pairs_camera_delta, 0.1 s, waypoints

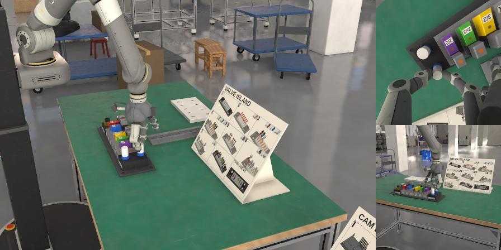R -180 68 1543, -1 90 43, 21 -42 88, 19, tips 0 -24 175, 30 119 161, 0 18 177, -30 119 162. Base. Camera 809, 0 -91 -42

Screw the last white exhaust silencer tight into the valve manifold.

position x=+1 y=+0 z=+0 rotation rx=+0.0 ry=+21.6 rz=+10.1 grip=-14 thumb thumb_x=+0 thumb_y=+12 thumb_z=-4 index index_x=+0 index_y=-13 index_z=+8 middle middle_x=+0 middle_y=-18 middle_z=-7 ring ring_x=+0 ring_y=-10 ring_z=+8 | base forward=+0 left=+0 turn_left=+0.0
